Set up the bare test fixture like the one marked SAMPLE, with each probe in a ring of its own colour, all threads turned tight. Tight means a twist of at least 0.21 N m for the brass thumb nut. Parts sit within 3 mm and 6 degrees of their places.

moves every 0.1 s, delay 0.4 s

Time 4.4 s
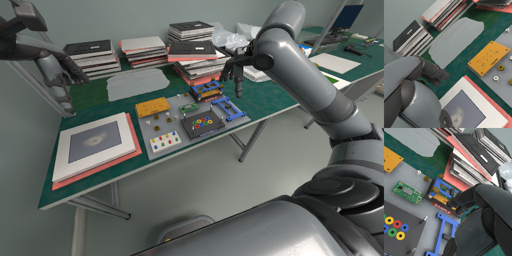C549 R537566359500600499472501596096t517487622i529606624m506607625r482607621e607569294 L428545319500600501528501404096t517513622i529394623m506393625r482393621e373541243

hold
B499500495
B496500483
B492500466
R503499499 L502499499 B488501450
L503499499 B485501438
L503499500 B483501432
R501500499 B483501430
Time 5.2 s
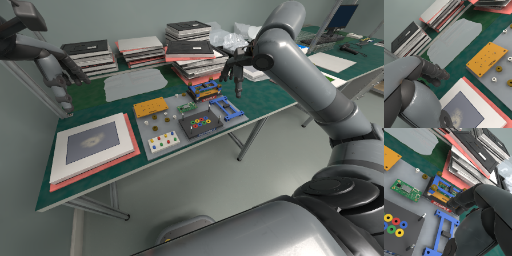C549 R537567359500600499472501596096t517487622i529606623m506607625r482607621e608569294 L428545319500600500528500404096t517513622i529394623m506393625r482393621e374541243

B483501431
B485501437
R499500500 B487501448
B490501462
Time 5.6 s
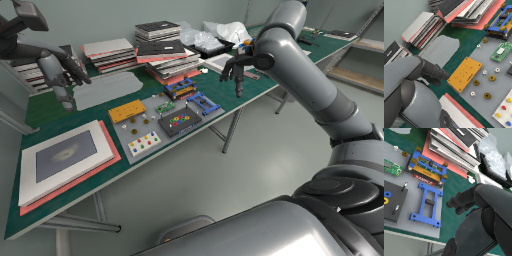C549 R537567359500600499472501596096t517487622i529606623m506607625r482607621e607569294 L428544320500600501528501404096t517513622i529394623m506393625r482393621e373541244

L498501500 B494500479
R497500500
R497500501 L497501500
hold
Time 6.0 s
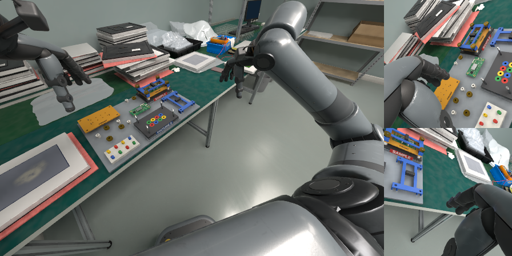C549 R537567359499600499472501596096t517487622i529606623m506607625r482607621e607569294 L428544320499600501528501404096t517513622i529394623m506393625r482393621e373541244

hold
hold
hold
hold
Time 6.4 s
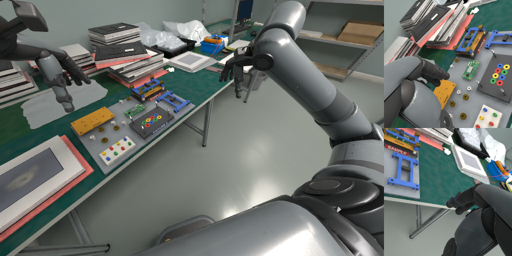C549 R537567359500600499472501596096t517487622i529606623m506607625r482607621e607569294 L428545319500600500528500404096t517513622i529394623m506393625r482393621e374541243

hold
Lm500504500
Lm500524498r501516502
Lm500550481r504543493
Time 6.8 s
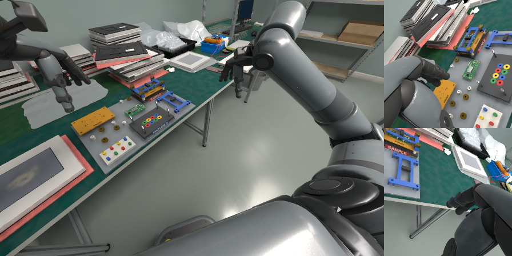C549 R537566359500600499472501596096t517487622i529606623m506607625r482607621e607569294 L428545319500600501528501404096t517513622i529394623m506393625r482393621e373541243

Li500501500m500555457r505562466
Lm500535457r503547449
Lm500513474r501522459
Lm500503492
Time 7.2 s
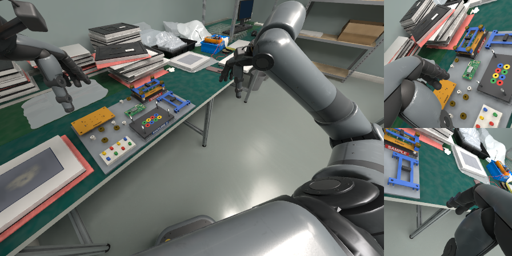C549 R537567359500600499472501596096t517487622i529606623m506607625r482607621e607569295 L428545319500600501528501404089t517513622i529394623m506420621r484413622e373541243

Lm500501495r500501493
R499500500 L499501500t500499500i500504501r500500495
L496510500t500493502i499512502
L491522500t500488502i499516499
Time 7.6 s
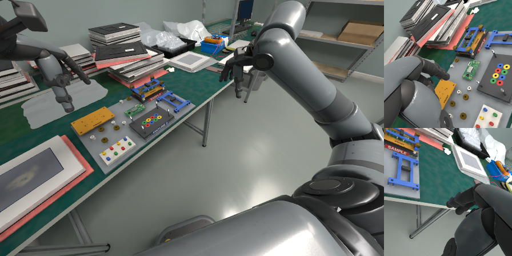C549 R537567359500600499472501596096t517487622i529606623m506607625r482607621e607569294 L428545319500600501528501404071t517513622i529395624m506456579r487460572e373541243

L485535501500501500500t500486501i499513496
L482545501501503500500i499511490
L481550501501504500500t500494500i499512486
L480551501501505500500i499511489
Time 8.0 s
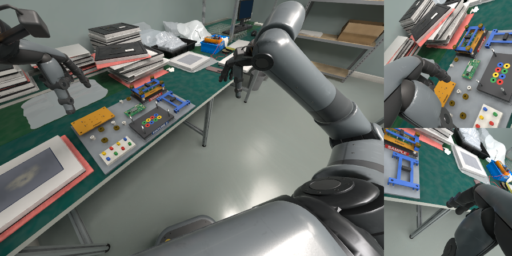C549 R536567359500600499472501596096t517487622i529606623m506607625r482607621e607569295 L426549319500600500528500404059t517507623i528407625m506456575r487460567e372543240

L480550502501505500500t500499496i499510494
L481550502501505500500t500494491i499509498
L481551502501506500500t500489485i499505500
R501500500 L481551502501507501500t500490487i500505500e501504481
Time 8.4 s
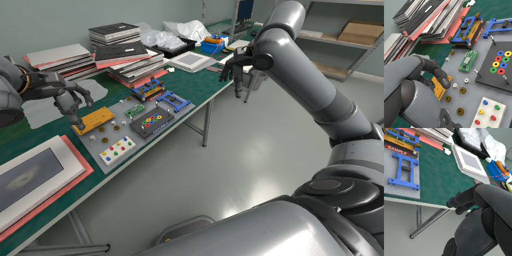C549 R536566359500600499472501596096t517487622i529606623m506607625r482607621e607569295 L418570321500600501523501403040t517496624i527424611m506456575r487460567e371547225

L482551501501507501500t500491492
L482551501501506500500t500490497
L483549501501506500500t500494499
R499500500 L484545501501506500500t500496499
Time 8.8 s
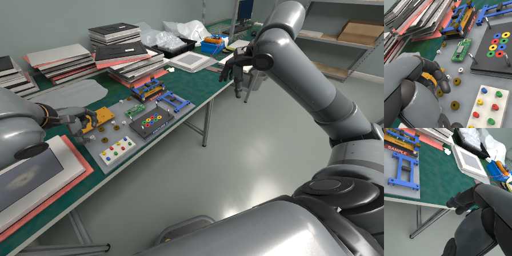C549 R537567359500600499472501596096t517487622i529606623m506607625r482607621e607569295 L410591322500600502513502401025t517486611i526432609m506456575r487460567e371550215

L490536500500504500500t500497500
L495526500500502500500t500497500
L498514500t500499499i500502499r500500499
L500505500t500499500i500500499
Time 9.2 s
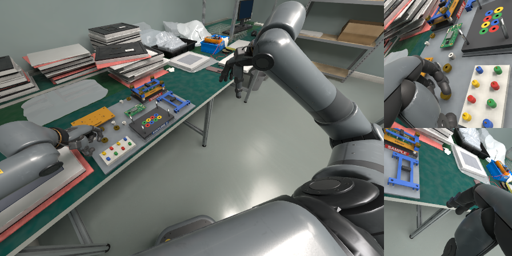C549 R537567359500600499472501596096t517487622i529606623m506607625r482607621e607569294 L402612323500600503504503400016t517477608i526434609m506456575r487460567e371557212

Lt500499500i500499500
Li500499501
L500500500
L502504501
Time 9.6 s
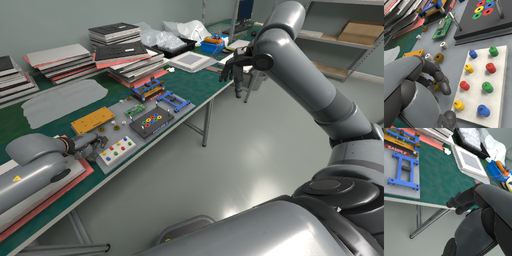C549 R537567359500600499472501596096t517487622i529606623m506607625r482607621e607569295 L401619323500600503502503400013t518475607i526435608m506456575r487460566e372561212

L503510501
L503513501
L502513500
L501509500
hold
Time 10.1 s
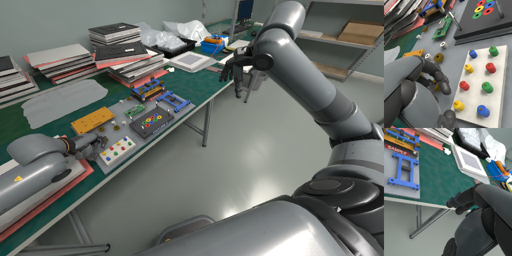C549 R537567359500600499472501596096t517487622i529606623m506607625r482607621e607569295 L402621323500600503502503400012t518474608i526434609m506456575r487460566e372563212

hold
hold
Lt500496500i500505500
Lt500495500
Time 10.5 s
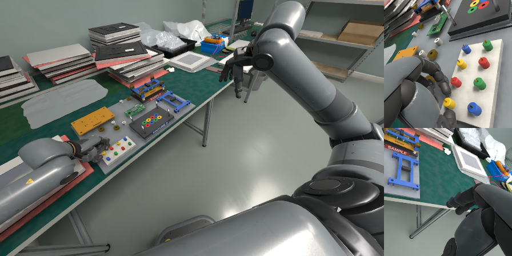C549 R537567359500600499472501596096t517487622i529606623m506607625r482607621e607569295 L402625323500600503502503400012t518474608i526434609m506456575r487460566e372566213

Li500505500
Li500505500
Li500505500
Lt500499500i500506500
Lt500497500i500503500
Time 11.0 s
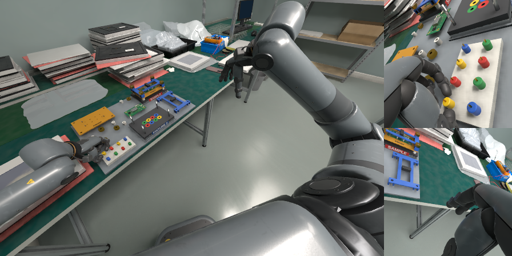C549 R537567359500600499472501596096t517487622i529606623m506607625r482607621e607569295 L402625323500600503502503400007t518470608i525438609m506456575r487460566e372566213

Lt500499499i500502498
Lt500497498i500503497m500500497r500499498
Lt501495497i500505496r500500497
L500495500m500500497r500500497
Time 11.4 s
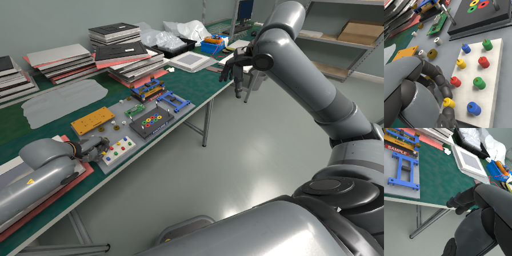C549 R537567359500600499472501596096t517487622i529606623m506607625r482607621e607569295 L402625323500600503502503400003t518469608i525443610m506456575r487460566e372566213

L500484500t501494498i499506498m500500497r500500497
L504474505m500500497r500500497
L516469517m500500497r500500497
L526472529m500500497r500500497
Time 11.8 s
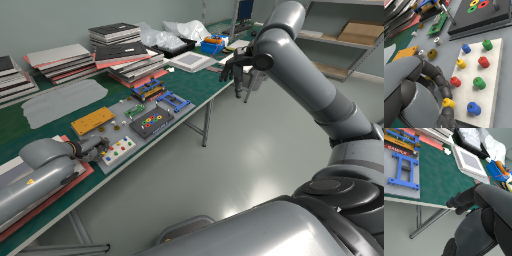C549 R537567359500600499472501596096t517487622i529606623m506607625r482607621e607569294 L402625323500600503502503400001t517468607i525444608m506456572r487460564e372566212

R501500501 L534479537
L537486539m500500497r500499498
L538490539
L538493539m500500497r500499498
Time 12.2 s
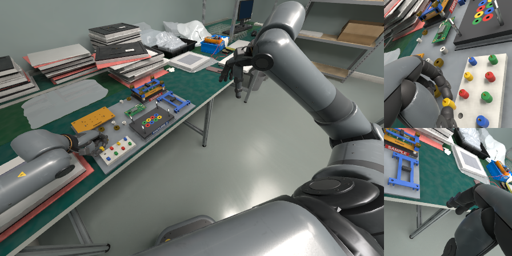C549 R537566359500600499472501596096t517487622i529606623m506607625r482607621e607569295 L407614328500600504502504400001t517468607i525444609m506456569r487460560e372567221

L538495539
R499500500 L538497539
L537499539m500499499r500499499e525503546
L537501539
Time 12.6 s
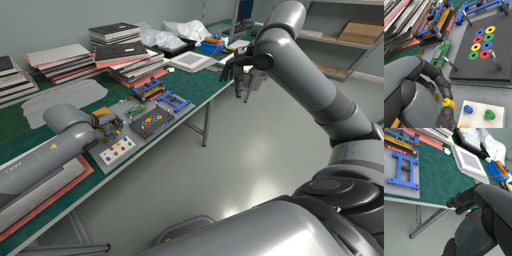C549 R537566359500600499472501596096t517487622i529606623m506607625r482607621e607569294 L422608344500600503502503400001t517468607i525445609m506456566r487459558e378577243

L537503539
L535507537501500500500
L532512534
L524516526501500500500
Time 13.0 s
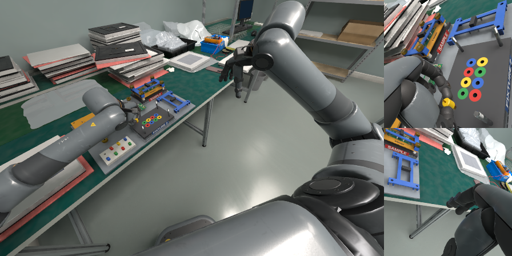C549 R536566359500600499472501596096t517487622i529606623m506607625r482607621e607569295 L438607361500600503502503400001t517468607i525445609m506455564r487458556e390579264

L512520513
L502518503
L498511499
hold
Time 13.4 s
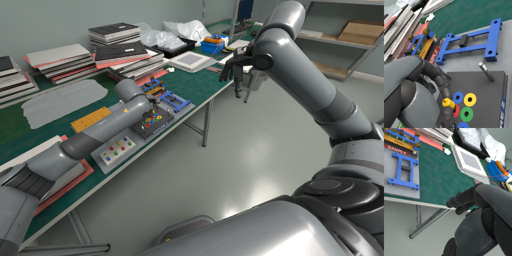C549 R536567359500600499472501596096t517487622i529606623m506607625r482607621e607569294 L453611376500600502502503400001t517468607i525445609m506455563r486458556e403580277

hold
hold
L498503501
L498507502
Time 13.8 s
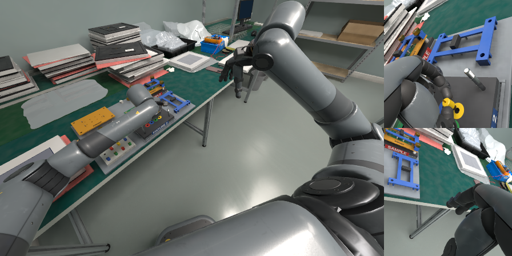C549 R537566359500600499472501596096t517487622i529606623m506607625r482607621e607569295 L455617378500600503502503400001t517468607i525445609m506455563r486458556e405582277

L499506501
R501500500 L500503501
L500503500
L500505500
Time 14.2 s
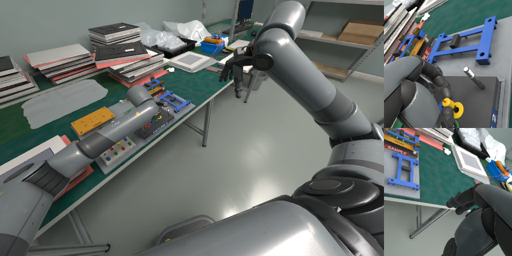C549 R536567359500600499472501596096t517487622i529606623m506607625r482607621e607569295 L454618378500600503503503400001t517468607i525445609m506455563r486458556e405582277

L500506500
L500507500
L500505500
hold
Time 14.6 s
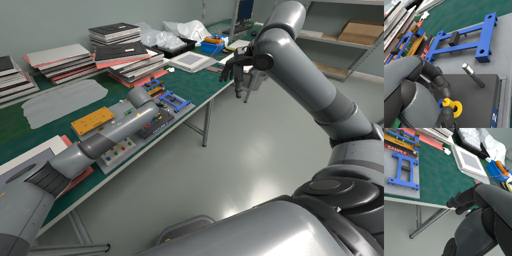C549 R537567359500600499472501596096t517487622i529606623m506607625r482607621e607569294 L454620379500600503503503400001t517468607i525445609m506455563r486458556e405583277

hold
Lt502496498i500504497
Lt501499499i500502499
Lt500501500i500499500
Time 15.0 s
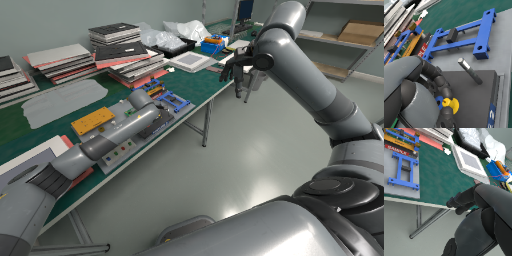C549 R537567359500600499472501596096t517487622i529606623m506607625r482607621e607569294 L454622379500600503503503400001t516468607i525445609m506455563r486458556e405584276

Lt500501500
Lt500502500i500498500
R499500500 Lt500503500i500497500
Lt500506501i501492500m500500502r500501502
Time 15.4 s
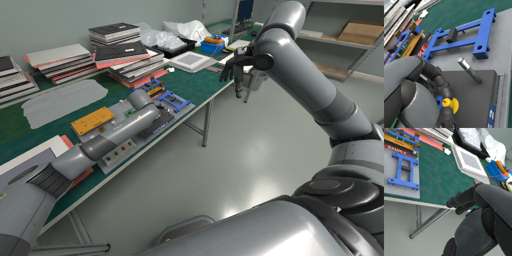C549 R537567359500600499472501596096t517487622i529606623m506607625r482607621e607569294 L454622379500600503503503400003t517469607i525444609m506455563r486458556e405584276

Li501491500m500501505r500501505
L499500499t501502501m500502507r500501505
Lt501499500m500501507r500501505
L500498500m500500506r500501505
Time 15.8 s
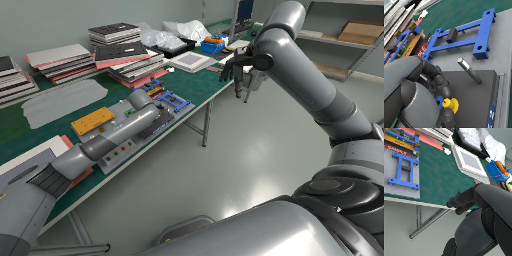C549 R536567359500600499472501596096t517487622i529606623m506607625r482607621e607569295 L454622379500600503503503400008t516473607i525440609m506455564r487458556e406584276

L500489500r500501505
L499477498e494489502
L491469488m500500501
L482467476
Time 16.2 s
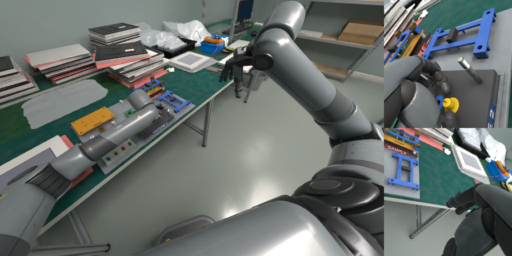C549 R536567359500600499472501596096t517487622i529606623m506607625r482607621e607569295 L454622379500600503503503400012t517474608i526433609m506457572r487460563e405584276

L475476465i500501500m500500501
L471485459
L469494456
L469498456
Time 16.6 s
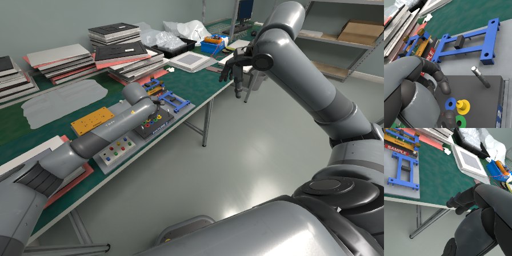C549 R536567359500600499472501596096t517487622i529606623m506607625r482607621e607569294 L450610373500600504503504400012t517474608i526433609m506456574r487460566e399580274

L469502456e471494454
R501500499 L470505456
L470508456
L470511456
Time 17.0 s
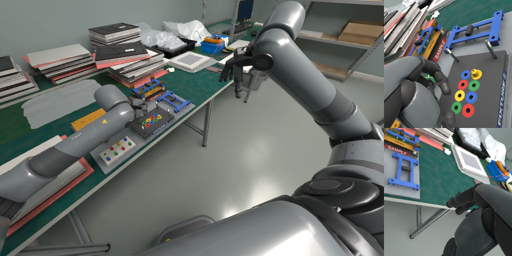C549 R536567359500600499472501596096t517487622i529606623m506607625r482607621e607569294 L438606356500600504502504400012t517474608i526434609m506456575r487460566e386580257

L471515458
L472519460
L479524469
L487528480
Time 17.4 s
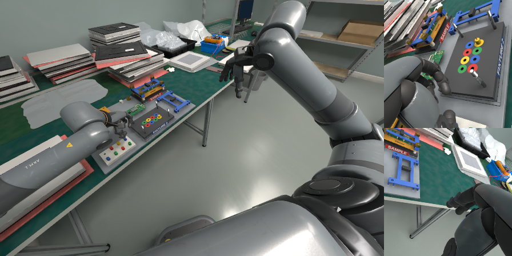C549 R537566359500600499472501596096t517487622i529606623m506607625r482607621e607569294 L425609337500600504502504400012t517474608i526434609m506456575r487460566e376575235

R500500501 L494527490
L497522497
L499513500
hold
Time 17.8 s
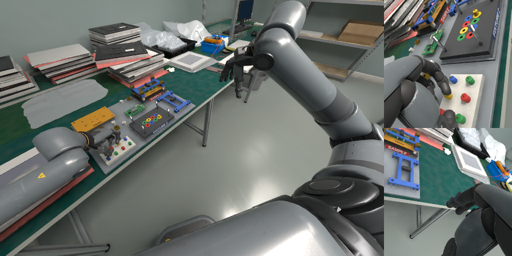C549 R537566359500600499472501596096t517487622i529606623m506607625r482607621e607569295 L416619324500600504502504400012t517474608i526434609m506456575r487460566e373570218

hold
R499500500
R499500500
Lt500498500i500503500
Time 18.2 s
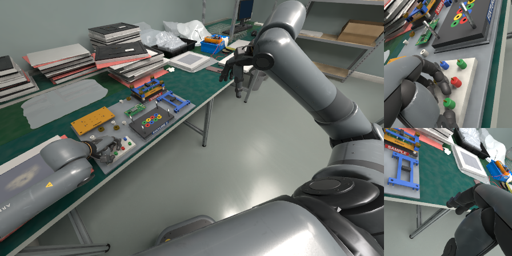C549 R537566359500600499472501596096t517487622i529606623m506607625r482607621e607569295 L415625323500600503502503400012t517474608i526434609m506456575r487460566e374573216

Lt500495500i500505500
Li500505500
L500500499i500505500
Lt500498500i500505500
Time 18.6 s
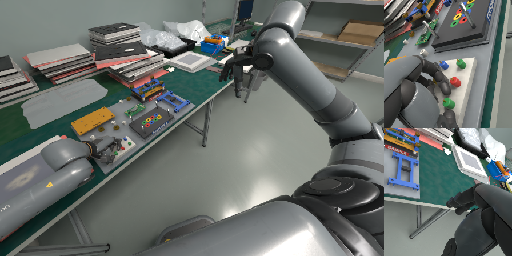C549 R536566359500600499472501596096t517487622i529606623m506607625r482607621e607569295 L415625323500600503502503400011t517473608i526435609m506456575r487460566e374573216

Li500505500
Lt500498500i500505500
Lt500500499i500501499
Lt501498498i500503497m500500498r500500498
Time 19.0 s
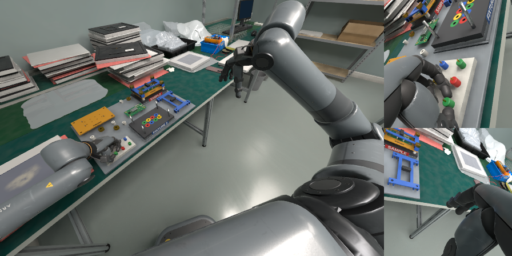C549 R536566359500600499472501596096t517487622i529606623m506607625r482607621e607569295 L415625323500600503502503400003t517469608i525441609m506456575r487460566e374573216

L500500500t501495497i500505496m500500497r500500497
L500498500m500500497
L500488501t501494498i500506498m500500497r500500497
L502477503m500500497r500500497
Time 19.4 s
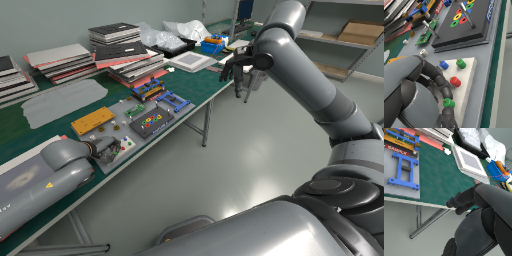C549 R536566359500600499472501596096t517487622i529606623m506607625r482607621e607569295 L415625323500600503502503400002t517469607i525443609m506456575r487460566e374573216

L510472516500498500500m500500497
L519473530500496500500m500500497r500500497
R501500501 L527477540500496500500e509518554
L529482543500495500500m500500497r500499497
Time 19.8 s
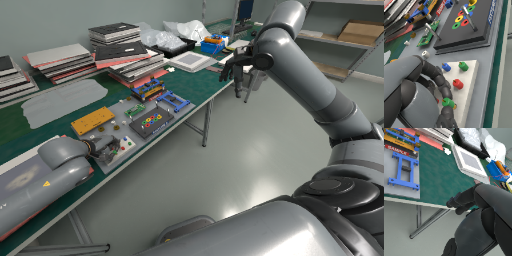C549 R536566359500600499472501596096t517487622i529606623m506607625r482607621e607569295 L416620324500600503502503400001t517468607i525444609m506456570r487460562e373571217

L530486543500495500500
R500500499 L530489543500495500500m500500497
L530491543500495500500m500499498r500499499
R499500500 L529494543501495501500
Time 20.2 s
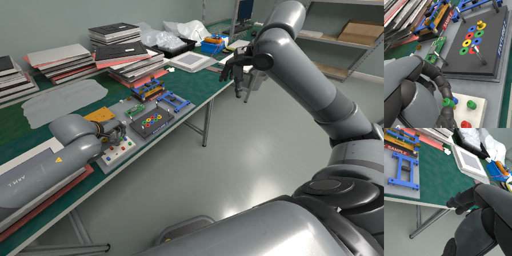C549 R537567359500600499472501596096t517487622i529606623m506607625r482607621e607569294 L425611338500600503509503400001t517468607i525444609m506456567r487460559e377578238

L529499543501495501500
R500500500 L528505542501495500500
L524516535501496500500
L517525526501497500500e522504519
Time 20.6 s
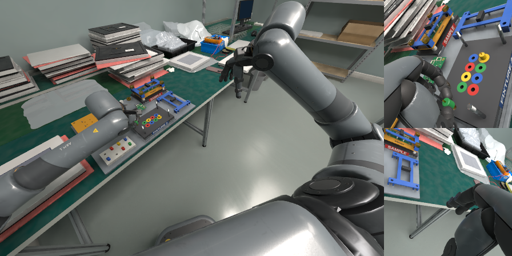C549 R537567359500600499472501596096t517487622i529606623m506607625r482607621e607569294 L438607357499600503516503401001t517468607i525444609m506455564r487458557e388581261

L508526514e511505507
L501521504
L499513499
hold
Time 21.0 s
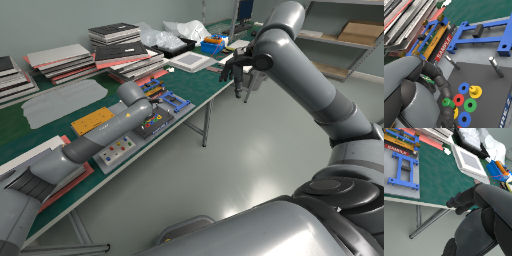C549 R536567359500600499472501596096t517487622i529606623m506607625r482607621e607569294 L449612372499600502522503403001t517468607i525444609m506455564r487458557e401582274

hold
hold
L499501501
L500503501
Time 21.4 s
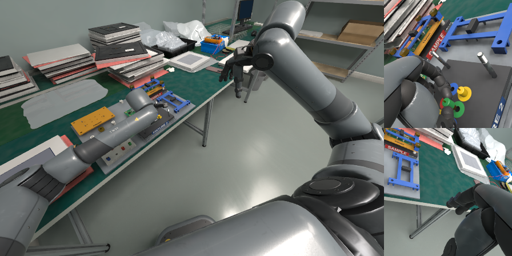C549 R537566359500600499472501596096t517487622i529606623m506607625r482607621e607569295 L450618373499600503523503403001t517468607i525444609m506455564r487458557e403583274

L501505500
R501500500 L501506500
L500507500
L500507500
L500505500
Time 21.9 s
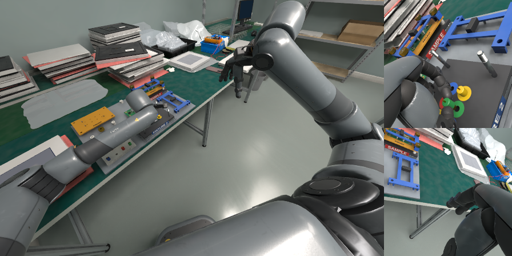C549 R537566359500600499472501596096t517487622i529606623m506607625r482607621e607569295 L450619374499600503523503403001t517468607i525444609m506455564r487458557e403584274

hold
hold
hold
Lt501497499i500503498
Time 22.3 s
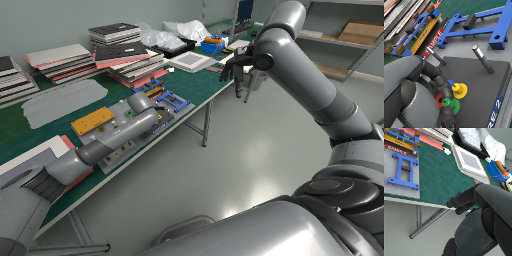C549 R537566359500600499472501596096t517487622i529606623m506607625r482607621e607569295 L450622374499600503523503403001t517468607i525445609m506455564r487458557e403585274

Lt500501500i500501500
Li500499500
Lt500502500i500498500
R499500500 Lt500502500i500497500
Lt500503500i500497500
L499500500t501506501i501491500m500501504r500501504
